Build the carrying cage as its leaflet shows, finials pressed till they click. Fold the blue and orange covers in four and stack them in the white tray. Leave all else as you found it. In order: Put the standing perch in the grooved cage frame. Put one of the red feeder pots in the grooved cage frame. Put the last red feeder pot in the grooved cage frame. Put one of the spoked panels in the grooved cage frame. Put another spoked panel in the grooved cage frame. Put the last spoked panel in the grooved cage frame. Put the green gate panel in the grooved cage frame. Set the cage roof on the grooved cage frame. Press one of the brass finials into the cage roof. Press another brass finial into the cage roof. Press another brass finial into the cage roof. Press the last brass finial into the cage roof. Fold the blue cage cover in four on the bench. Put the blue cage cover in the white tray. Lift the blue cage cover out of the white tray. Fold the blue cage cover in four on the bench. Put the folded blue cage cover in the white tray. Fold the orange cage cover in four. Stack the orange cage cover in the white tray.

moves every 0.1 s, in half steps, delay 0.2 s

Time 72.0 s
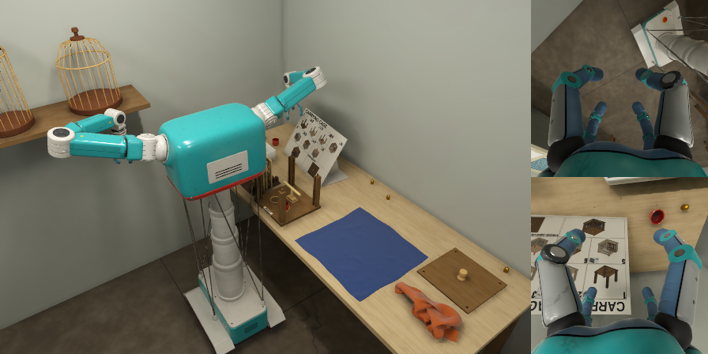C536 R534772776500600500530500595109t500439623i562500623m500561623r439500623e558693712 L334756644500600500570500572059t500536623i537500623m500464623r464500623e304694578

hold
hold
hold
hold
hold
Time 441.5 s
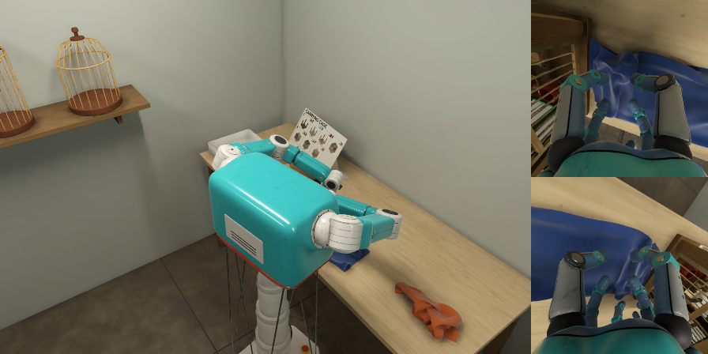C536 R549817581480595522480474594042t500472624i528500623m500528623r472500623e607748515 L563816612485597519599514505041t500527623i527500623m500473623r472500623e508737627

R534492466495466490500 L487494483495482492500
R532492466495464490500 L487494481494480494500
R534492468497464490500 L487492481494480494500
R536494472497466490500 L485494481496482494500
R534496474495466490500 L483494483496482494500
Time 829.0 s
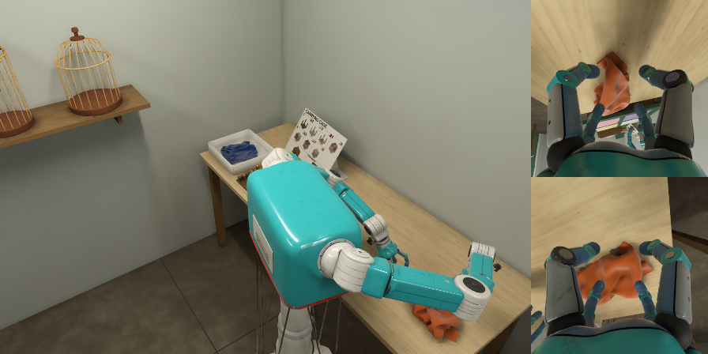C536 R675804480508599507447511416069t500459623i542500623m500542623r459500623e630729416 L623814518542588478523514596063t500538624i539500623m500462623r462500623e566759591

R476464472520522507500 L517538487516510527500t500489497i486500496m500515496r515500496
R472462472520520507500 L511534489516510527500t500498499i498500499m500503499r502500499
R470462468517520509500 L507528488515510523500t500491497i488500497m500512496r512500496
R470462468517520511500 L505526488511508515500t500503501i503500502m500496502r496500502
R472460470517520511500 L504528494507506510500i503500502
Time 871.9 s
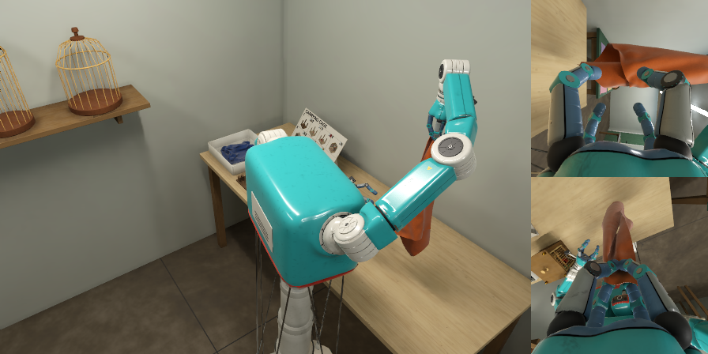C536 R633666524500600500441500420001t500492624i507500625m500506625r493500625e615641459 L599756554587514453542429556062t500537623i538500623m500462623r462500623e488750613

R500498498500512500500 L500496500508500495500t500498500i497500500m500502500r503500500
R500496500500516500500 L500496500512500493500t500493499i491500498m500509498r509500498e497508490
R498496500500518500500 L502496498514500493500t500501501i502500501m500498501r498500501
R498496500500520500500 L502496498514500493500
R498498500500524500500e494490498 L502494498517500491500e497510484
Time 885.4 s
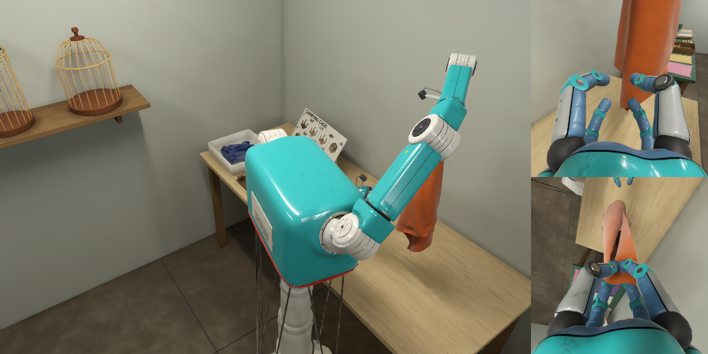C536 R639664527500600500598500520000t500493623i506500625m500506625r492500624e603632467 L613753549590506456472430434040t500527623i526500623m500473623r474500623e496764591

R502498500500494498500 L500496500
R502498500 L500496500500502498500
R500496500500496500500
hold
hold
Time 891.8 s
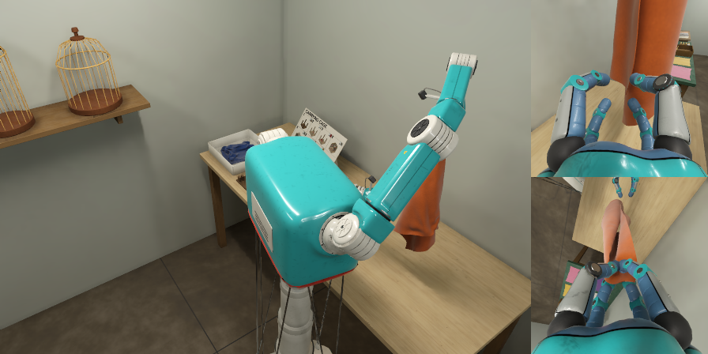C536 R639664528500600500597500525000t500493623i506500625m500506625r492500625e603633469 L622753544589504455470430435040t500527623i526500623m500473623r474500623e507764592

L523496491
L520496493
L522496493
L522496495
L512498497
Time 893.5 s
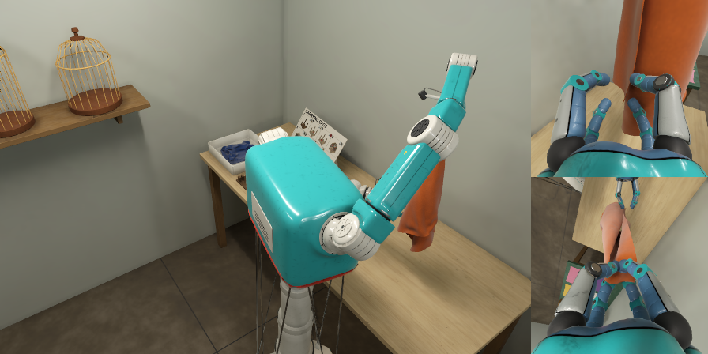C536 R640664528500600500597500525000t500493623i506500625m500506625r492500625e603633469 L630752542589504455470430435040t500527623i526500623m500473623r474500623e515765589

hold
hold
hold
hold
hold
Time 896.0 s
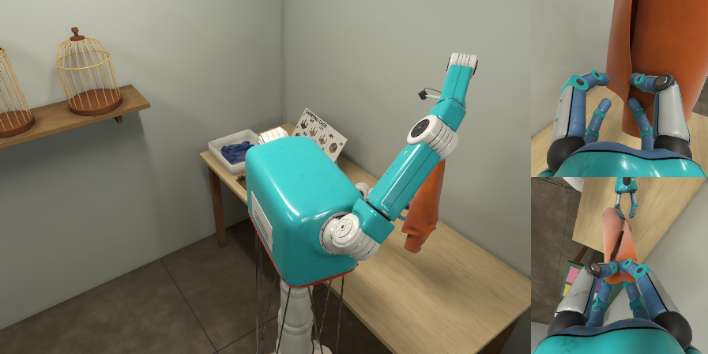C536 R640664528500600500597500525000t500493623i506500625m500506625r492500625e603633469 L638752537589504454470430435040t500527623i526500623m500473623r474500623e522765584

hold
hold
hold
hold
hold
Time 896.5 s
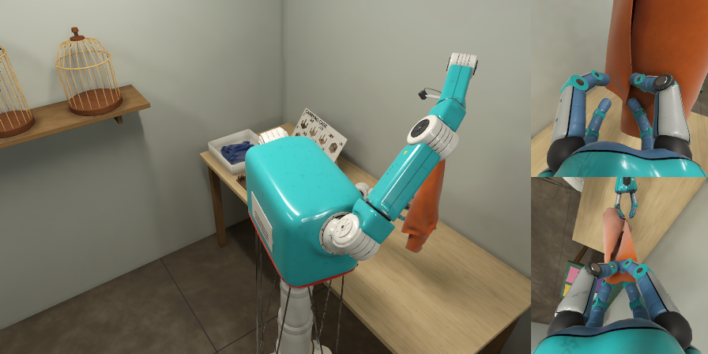C536 R640664528500600500597500525000t500493623i506500625m500506625r492500625e603633469 L638752537589504454470430435040t500527623i526500623m500473623r474500623e522765584

hold
hold
hold
hold
hold
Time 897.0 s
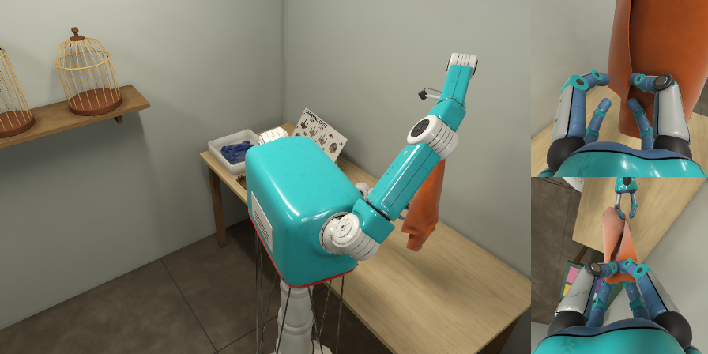C536 R640664528500600500597500525000t500493623i506500625m500506625r492500625e603633469 L638752537589504454470430435040t500527623i526500623m500473623r474500623e522765584

hold
hold
hold
hold
hold
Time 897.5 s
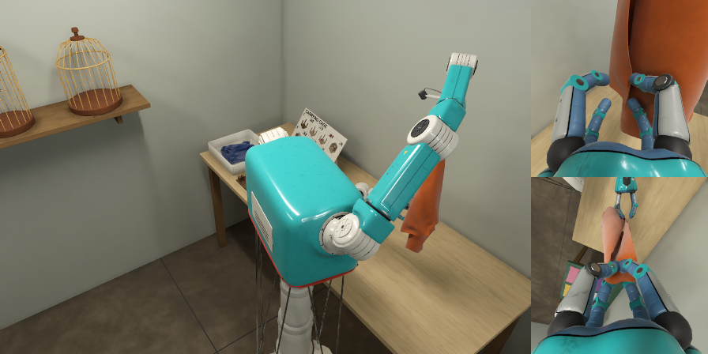C536 R640664528500600500597500525000t500493623i506500625m500506625r492500625e603633469 L638752537589504454470430435040t500527623i526500623m500473623r474500623e522765584

hold
hold
hold
hold
hold
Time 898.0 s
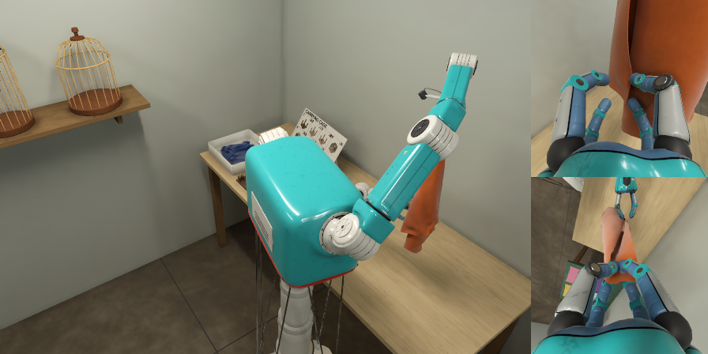C536 R640664528500600500597500525000t500493623i506500625m500506625r492500625e603633469 L638752537589504454470430435040t500527623i526500623m500473623r474500623e522765584

hold
hold
L494496494
L491496485
L489498481
L489498481
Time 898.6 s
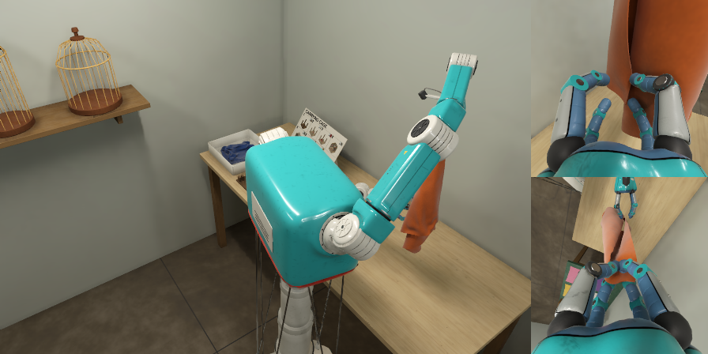C536 R640664528500600500597500525000t500493623i506500625m500506625r492500625e603633469 L637752535589504454470430435040t500527623i526500623m500473623r474500623e522765582

L487498483
L489496485
L493496490
hold
hold
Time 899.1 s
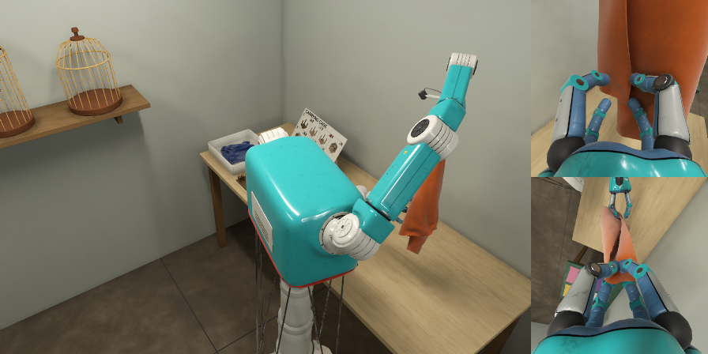C536 R640664528500600500597500525000t500493623i506500625m500506625r492500625e603633469 L635752531589504454470430435040t500527623i526500623m500473623r474500623e520767578

hold
hold
hold
hold
hold
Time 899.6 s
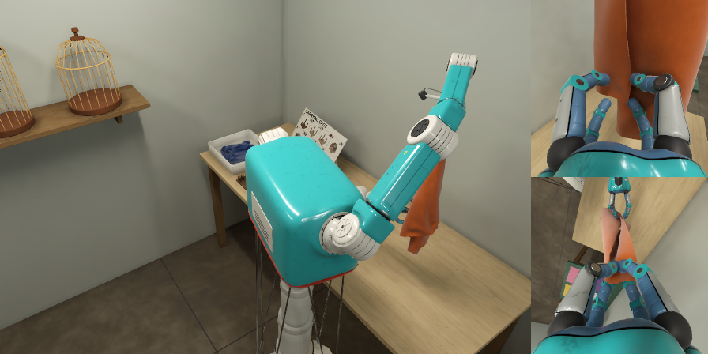C536 R640664528500600500597500525000t500493623i506500625m500506625r492500625e603633469 L634752531589504454470430435040t500527623i526500623m500473623r474500623e520767578

hold
hold
hold
hold
hold
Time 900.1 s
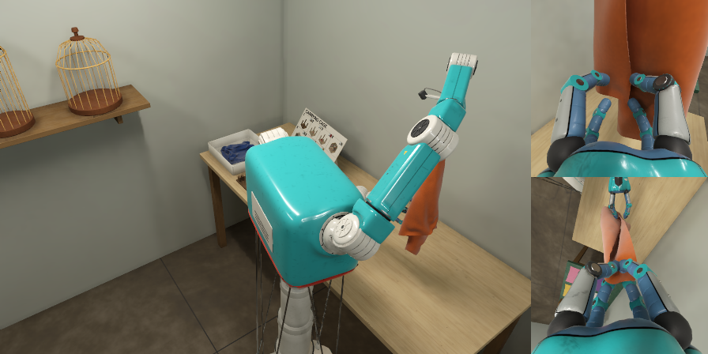C536 R640664528500600500597500525000t500493623i506500625m500506625r492500625e603633469 L635752531589504454470430435040t500527623i526500623m500473623r474500623e520767578

hold
hold
hold
hold
hold
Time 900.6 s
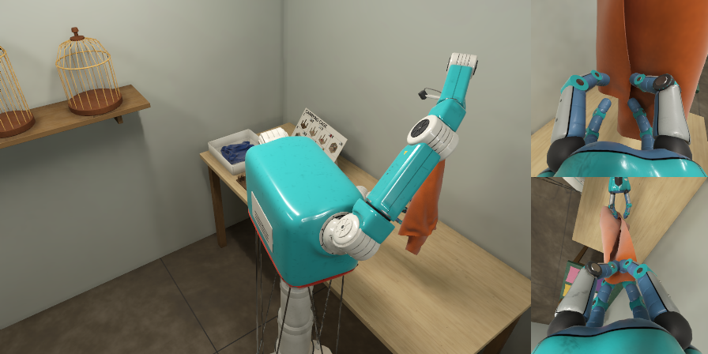C536 R640664528500600500597500525000t500493623i506500625m500506625r492500625e603633469 L635752531589504454470430435040t500527623i526500623m500473623r474500623e520767578

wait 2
L496502500
L494508500
L494510498
L494510498
L494510500
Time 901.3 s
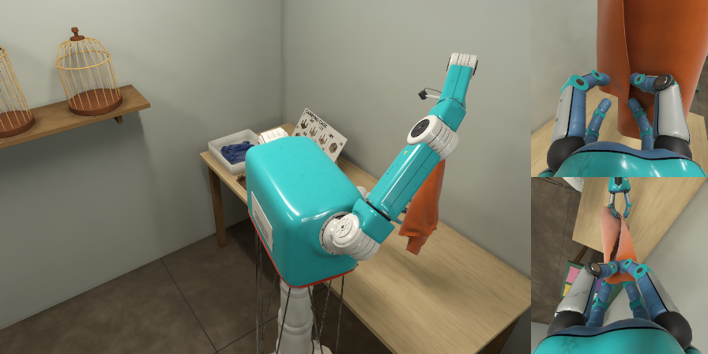C536 R640664528500600500597500525000t500493623i506500625m500506625r492500625e603633469 L634753531589504454470430435040t500527623i526500623m500473623r474500623e519767578

L494508500
L496504500
hold
hold
hold
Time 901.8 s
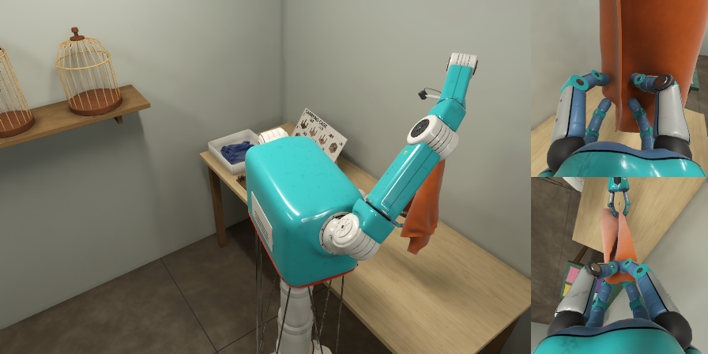C536 R640664528500600500597500525000t500493623i506500625m500506625r492500625e603633469 L633756531589504455470430435040t500527623i526500623m500473623r474500623e518767579

L498496500
hold
hold
hold
hold
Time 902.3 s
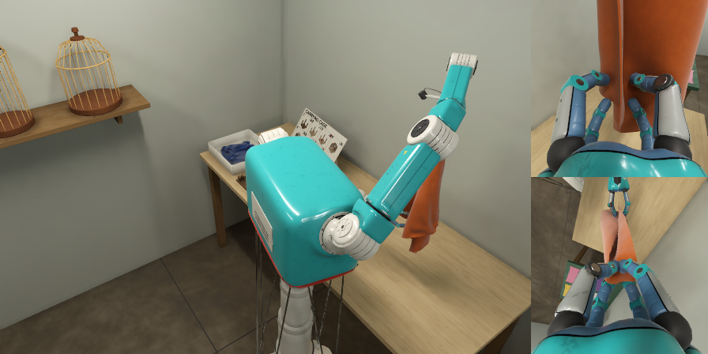C536 R640664528500600500597500525000t500493623i506500625m500506625r492500625e603633469 L633756531589504454470430435040t500527623i526500623m500473623r474500623e518767579

hold
hold
hold
hold
hold
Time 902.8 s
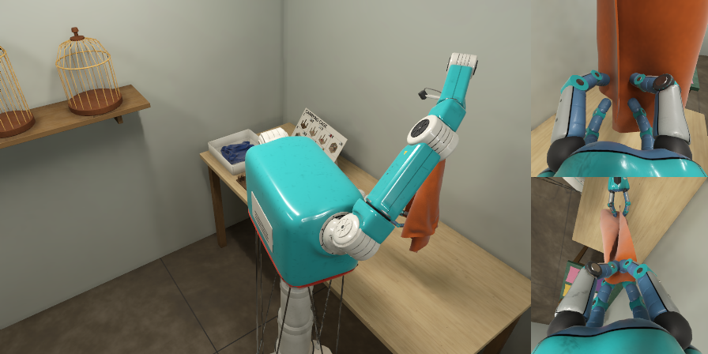C536 R640664528500600500597500525000t500493623i506500625m500506625r492500625e603633469 L633756531589504454470430435040t500527623i526500623m500473623r474500623e518767579

hold
hold
hold
hold
hold
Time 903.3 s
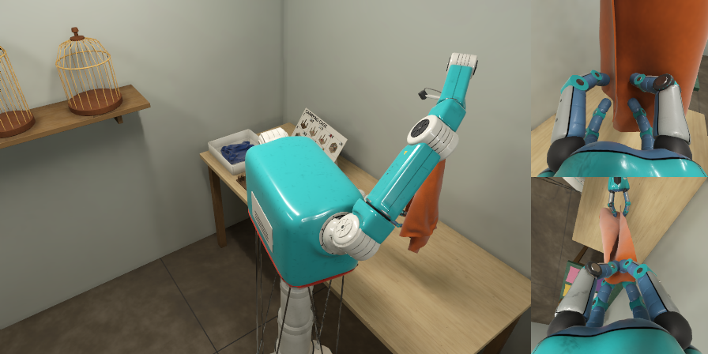C536 R640664528500600500597500525000t500493623i506500625m500506625r492500625e603633469 L633756531589504454470430435040t500527623i526500623m500473623r474500623e518767579

hold
hold
hold
hold
hold
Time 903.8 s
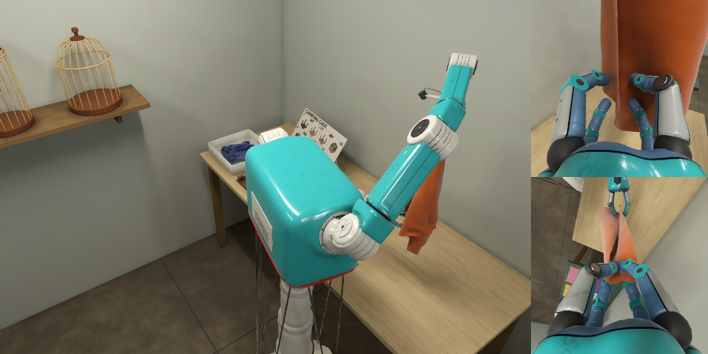C536 R640664528500600500597500525000t500493623i506500625m500506625r492500625e603633469 L633756531589504454470430435040t500527623i526500623m500473623r474500623e518767579

hold
hold
hold
hold
hold
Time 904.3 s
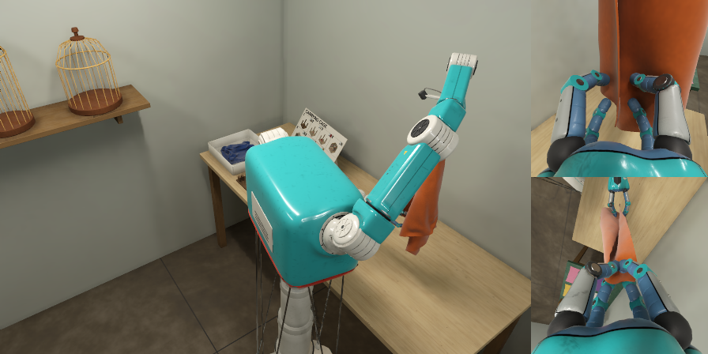C536 R640664528500600500597500525000t500493623i506500625m500506625r492500625e603633469 L633756531589504454470430435040t500527623i526500623m500473623r474500623e518767579

hold
hold
hold
hold
hold
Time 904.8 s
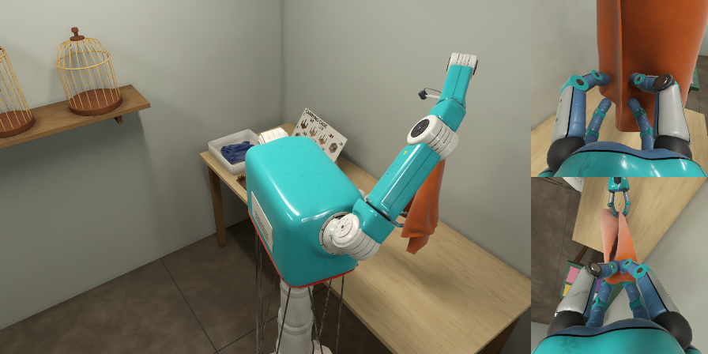C536 R640664528500600500597500525000t500493623i506500625m500506625r492500625e603633469 L633756531589504454470430435040t500527623i526500623m500473623r474500623e518767579

hold
hold
hold
hold
hold
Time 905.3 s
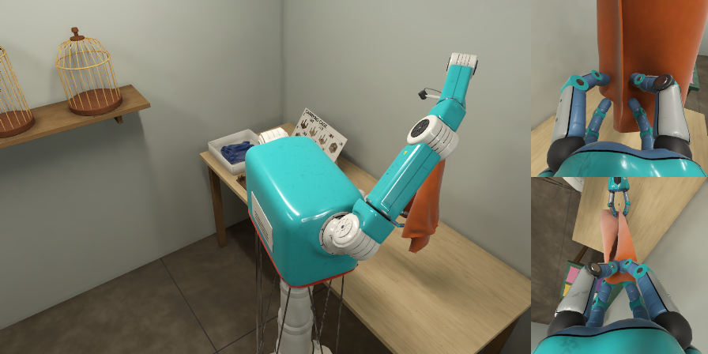C536 R640664528500600500597500525000t500493623i506500625m500506625r492500625e603633469 L633756531589504454470430435040t500527623i526500623m500473623r474500623e518767579

hold
hold
hold
hold
hold
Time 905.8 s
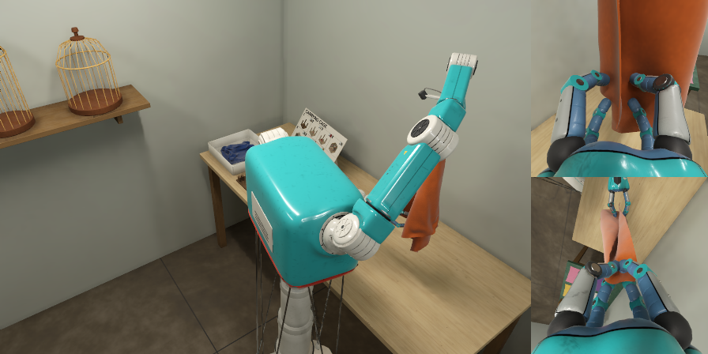C536 R640664528500600500597500525000t500493623i506500625m500506625r492500625e603633469 L633756531589504454470430435040t500527623i526500623m500473623r474500623e518767579

hold
hold
hold
hold
hold
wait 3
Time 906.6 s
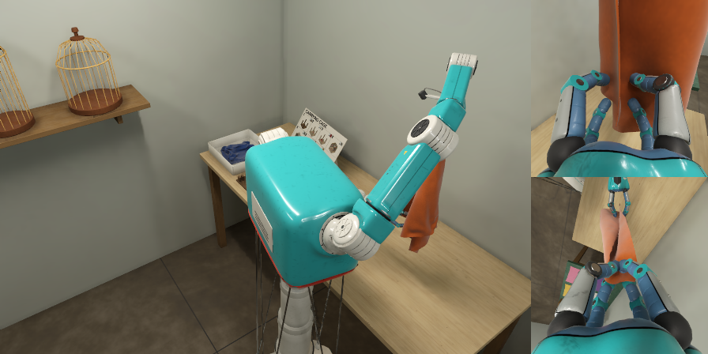C536 R640664528500600500597500525000t500493623i506500625m500506625r492500625e603633469 L633756531589504454470430435040t500527623i526500623m500473623r474500623e518767579

hold
hold
hold
hold
hold
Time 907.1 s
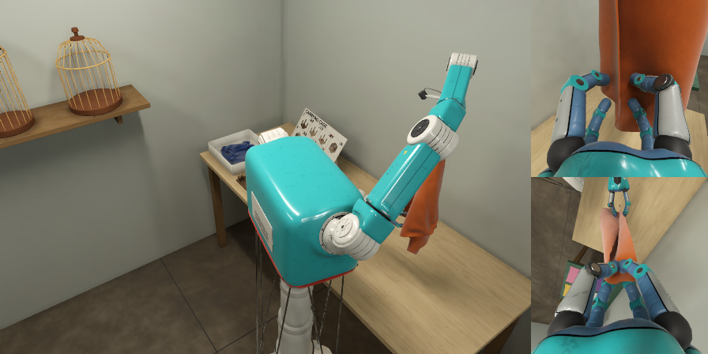C536 R640664528500600500597500525000t500493623i506500625m500506625r492500625e603633469 L633756531589504454470430435040t500527623i526500623m500473623r474500623e518767579

hold
hold
hold
L496494504
L494490508
L491488509
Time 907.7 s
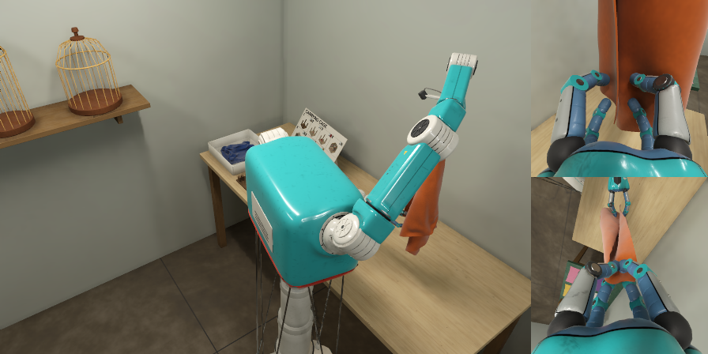C536 R640664528500600500597500525000t500493623i506500625m500506625r492500625e603633469 L633755532589504454470430435040t500527623i526500623m500473623r474500623e517767579

L492488507
L494492506
hold
hold
hold
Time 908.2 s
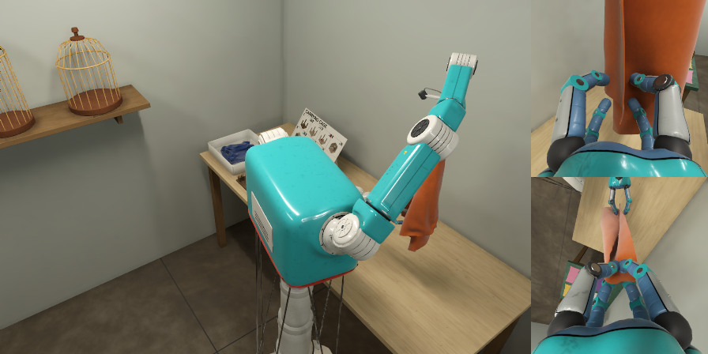C536 R640664528500600500597500525000t500493623i506500625m500506625r492500625e603633469 L632754533589504455470430435040t500527623i526500623m500473623r474500623e516767580

L498498498t500495500i495500500m500504500r505500500
hold
Lt500495500i495500500m500504500r505500500
Lt500495500i495500500m500504500r505500500
Lt500495500i495500500m500504500r505500500
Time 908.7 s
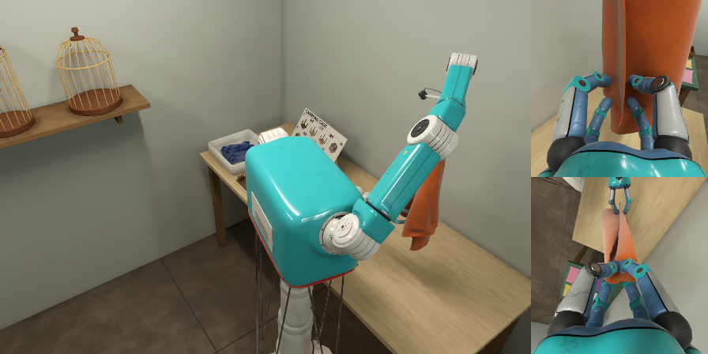C536 R640664528500600500597500525000t500493623i506500625m500506625r492500625e603633469 L632754533589504455470430435032t500522623i522500623m500477623r478500623e516767580

Lt500495500i495500500m500504500r505500500
Lt500495500i495500500m500505500r505500500
Lt500495500i495500500m500505500r505500500
Lt500495500i495500500m500505500r505500500
Lt500495500i494500500m500505500r505500500
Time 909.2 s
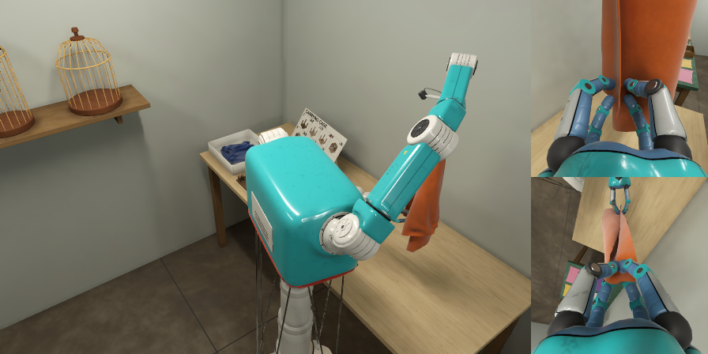C536 R640664528500600500597500525000t500493623i506500625m500506625r492500625e603633469 L632754533589504455470430435019t500515623i515500623m500483623r485500623e516767580

Lt500495500i494500500m500505500r506500500
Lt500495500i494500500m500505500r506500500
Lt500495500i494500500m500505500r506500500
Lt500494499i493500499m500505500r506500499
Lt500493499i497500499m500506500r508500501
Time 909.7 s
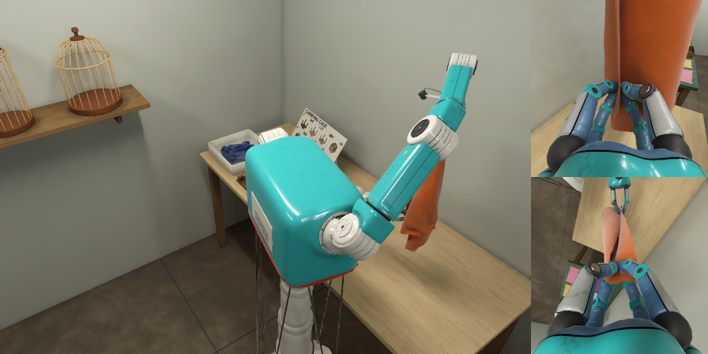C536 R640664528500600500597500525000t500493623i506500625m500506625r492500625e603633469 L632754533589504454470430435007t500509624i510500625m500489624r491500624e516767580

Li497500498m500507499r509500501
Lt500497498m500509500r510500499
Lm500511500
Lt500496498i494500498m500512499r508500497
Lt500487494i484500491m500518488r520500490
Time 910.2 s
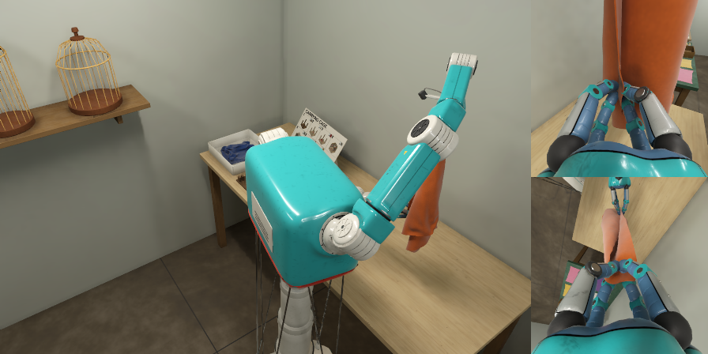C536 R640664528500600500597500525000t500493623i506500625m500506625r492500625e603633469 L632754533589504454470430435004t500508625i511500625m500490628r492500628e516767580

Lt500479488i473500482m500529476r532500479
Lt500473481i465500471m500537465r542500467
Lm500536467r540500468
Lt500475481i466500473m500535469
hold
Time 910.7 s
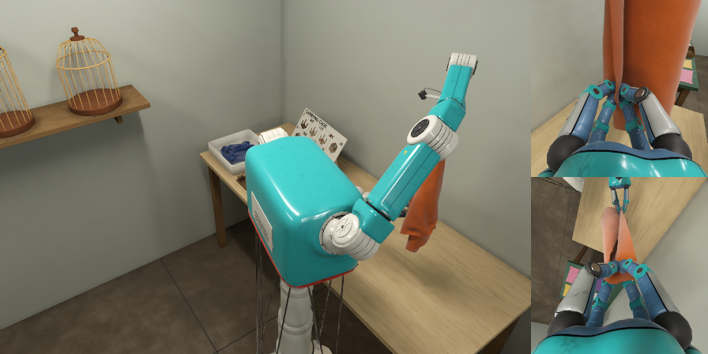C536 R639664528500600500597500525000t500493623i506500625m500506625r492500625e603633469 L631754533589504454470430435000t500506625i508500624m500492626r495500627e516767580

hold
hold
hold
hold
hold
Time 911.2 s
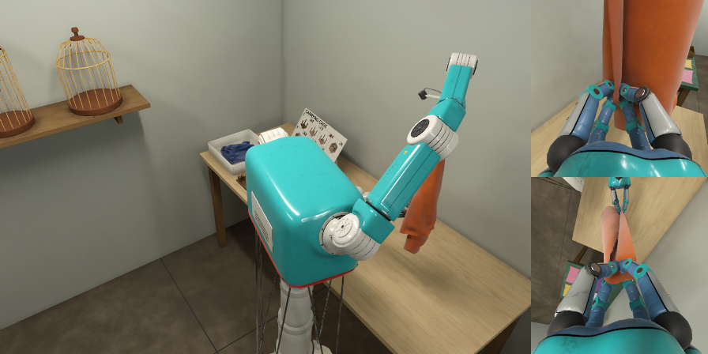C536 R640664528500600500597500525000t500493623i506500625m500506625r492500625e603633469 L632754533589504455470430435000t500506624i508500624m500492626r495500627e516767580

hold
hold
hold
hold
hold
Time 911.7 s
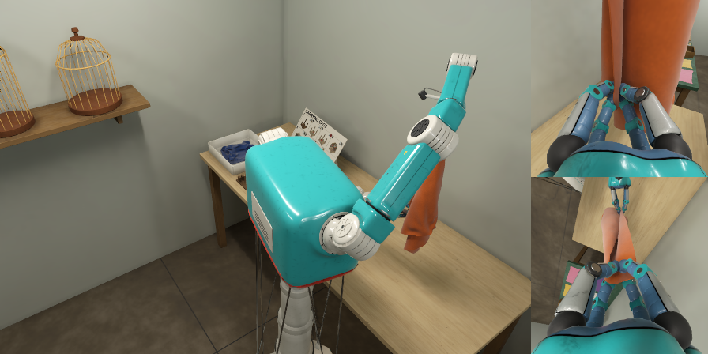C536 R640664528500600500597500525000t500493623i506500625m500506625r492500625e603633469 L632754533589504455470430435000t500506624i508500624m500492626r495500627e516767580

hold
hold
hold
hold
hold
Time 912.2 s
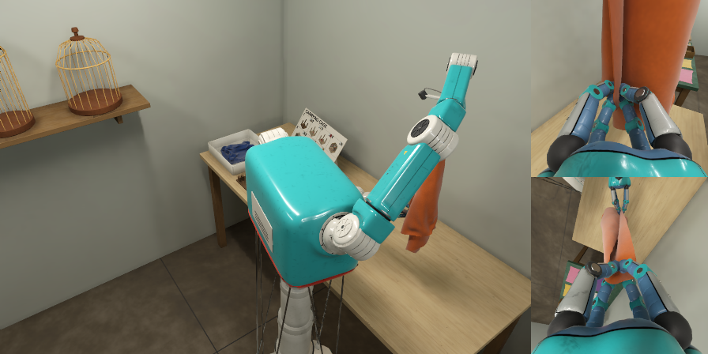C536 R640664528500600500597500525000t500493623i506500625m500506625r492500625e603633469 L632754533589504455470430435000t500506624i508500624m500492626r495500627e516767580

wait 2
R500496496 L498496500
R501496492 L498492500500502502500
R503498484500498500500 L498488502502502504500
R506498476502496500500e504484468 L498484502504502504500
R508498466502496500500 L496478500504504506500
R511496459502494500500 L494472502505504508500
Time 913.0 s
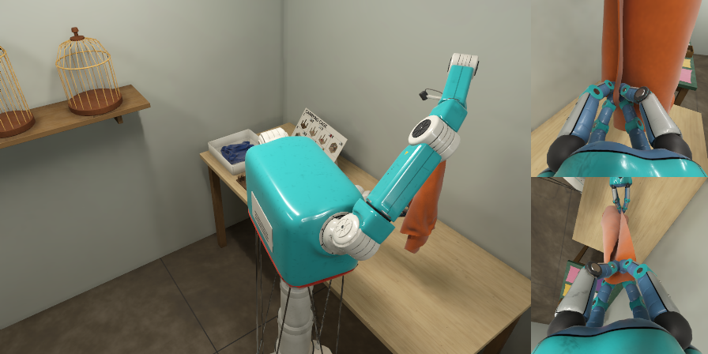C536 R641664525500600501596500526000t500493623i506500625m500506625r492500625e604632465 L631752534588507453471430435000t500506624i508500624m500492626r495500627e517767581

R511498451504494502500 L494468506507506510500
R514500445504492502500 L492464507507506512500
R516502441504490500500 L491458509507508514500
R516502439504490500500e508492432 L489452511509508517500
R512502439504490502500e506494434 L487448515511510517500
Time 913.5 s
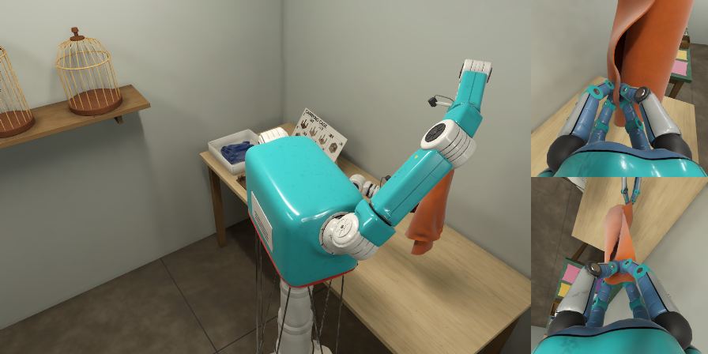C536 R644664513499600503595500532000t500493623i506500625m500506625r492500625e608628449 L630745535585517450474431433000t500506624i508500624m500492626r495500627e522765584

R510504440504490502500e506498436 L487448515511510519500
R507506446506488500500 L487446517511510519500
R503506452506486500500 L485446519513512519500
R499508458508484501500 L483444523519514521500
R496512462510480501500 L480440525521516521500e569438548
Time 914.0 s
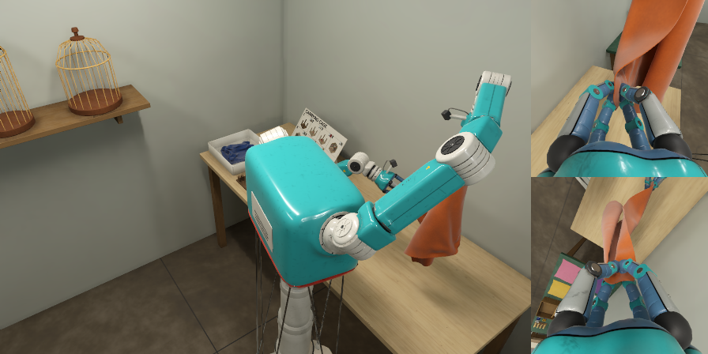C536 R648666498498600508591499541000t500493623i506500625m500506625r492500625e610628432 L626733539576536445479434428000t500506624i508500624m500492626r495500627e535756595

R494518464512478501500 L480442529523516523500m500533472e567432544
R494522464512478501500t500521485 L478444531523516523500
R492524467510478501500 L476442535523518523500
R490524471510478501500 L476444535523518523500
R487526477512478499500 L476446535523518523500
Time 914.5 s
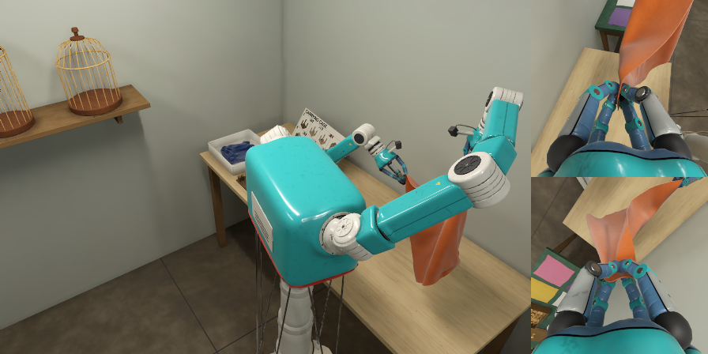C536 R647671488495598517582495557000t500493623i506500625m500506625r492500625e611632417 L621719547557561445480445419000t500506624i508500624m500494624r495500627e552737608

R485528481512480499500 L476450533525516524500e531404544
R485528485512480499500 L478456529525518522500e521396545
R483526491512480499500 L478458529527518518500e516400537
R480526495512480497500 L478458529527518516500e512404529
R478530497512480497500 L478460529527518516500e509406523
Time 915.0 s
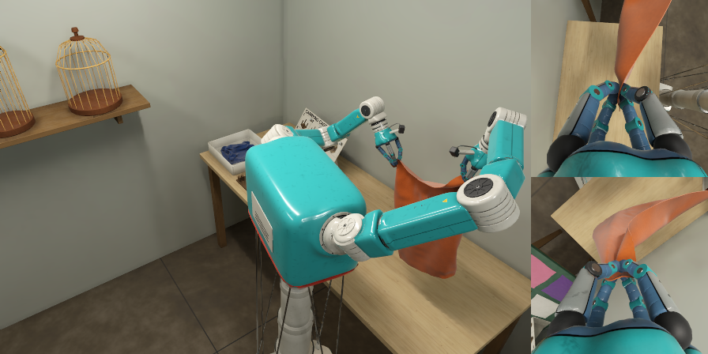C536 R644679484491596526569487571000t500494623i506500625m500506625r492500625e612638406 L614707556534582454476460412000t500506624i508500624m500494624r495500627e560712618

R478530499512480497500 L478462525527518516500e505414516
R480528503510482497500 L481466523525518514500e506424506
R482526505510484497500 L483472521523516513500e499430508
R482524507508484499500e501510490 L485476519519514511500e498438506
R484520507506486498500 L485480515515510509500e498456502
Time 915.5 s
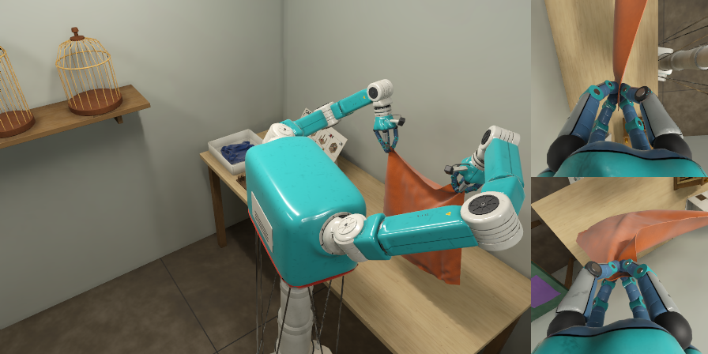C536 R638687484489593535555477580000t500494623i506500625m500506625r492500625e612643400 L609698563515595472465478409000t500506624i508500624m500494624r495500627e561689622

R486514507506490498500 L489482511514510507500e500462498
R488516505506492498500 L491488509512508507500e498472500
R490510505504494498500 L494488508510506505500e498472498
R492504503502496498500 L494490506508504503500e496474500
R494502502502496500500 L494496504504502502500e494486504
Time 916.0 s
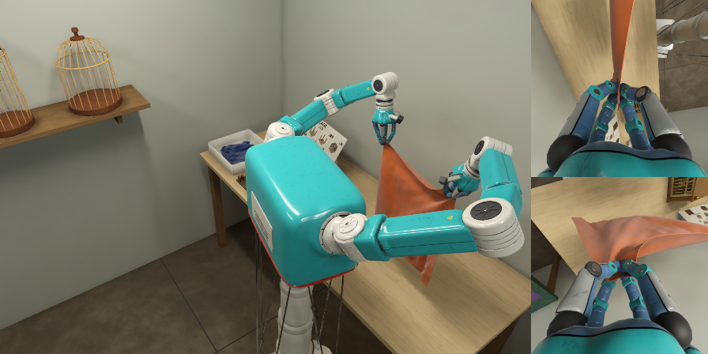C536 R635693486486591539547471584000t500494623i506500625m500506625r492500625e612644398 L606695567506598484458488410000t500506624i508500624m500493624r495500627e561679622

Le496488502
hold
hold
hold
L496496500
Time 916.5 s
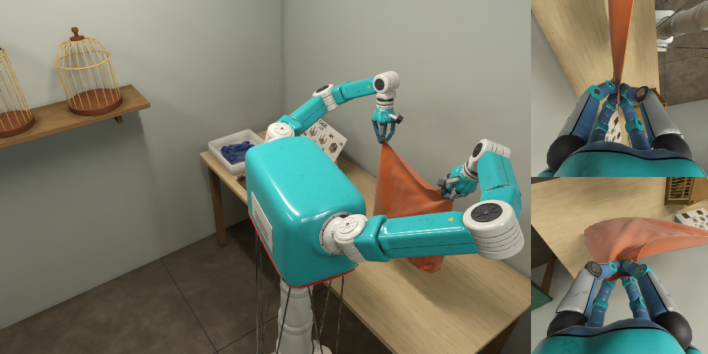C536 R634694486485591540545470584000t500494623i506500625m500506625r492500625e612645398 L605694568504599486457489410000t500506624i508500624m500493624r495500627e560677623

hold
R498498500
hold
hold
hold
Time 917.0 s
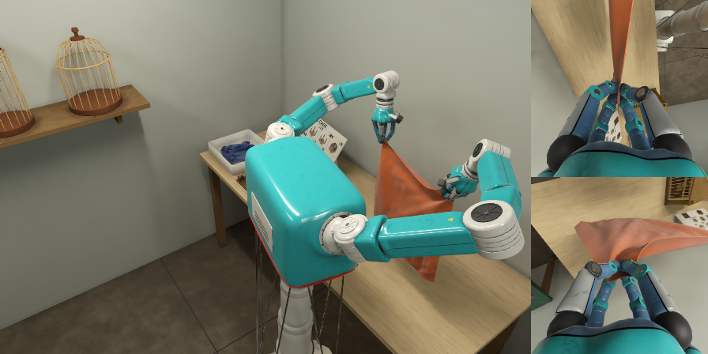C536 R634694486485591540545470584000t500494623i506500625m500506625r492500625e612645398 L605694568504599486457489410000t500506624i508500624m500493624r495500627e560677623

hold
hold
hold
hold
hold
